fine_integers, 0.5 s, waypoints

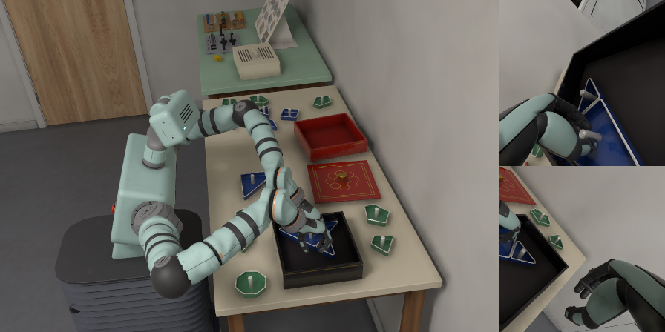R 532 -353 982, 0 0 -100, 100 9 0, 22, tips 12 22 104, 18 57 105, 4 57 105. L 567 -148 851, 6 12 -99, -85 53 2, 11, tips 13 -26 104, 18 -50 105, 4 -49 105. Base. Camera 341 -1302 1924, 4 82 -57, 99 -10 -7
53242,-35268,98184,21203,23143,-53,2183,1243,2235,10438,1767,5656,10499,386,5700,10528,56723,-14830,85121,-14690,26532,1185,1122,1315,-2571,10407,1808,-4959,10501,380,-4948,10498,0,0,0

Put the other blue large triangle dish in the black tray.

54503,-24006,96481,16956,26439,-12,2183,1249,2232,10435,1765,5661,10497,389,5706,10525,56629,-13944,88845,-14922,26391,1156,2083,1308,-2260,10405,1806,-5631,10503,379,-5574,10496,0,-5,-1
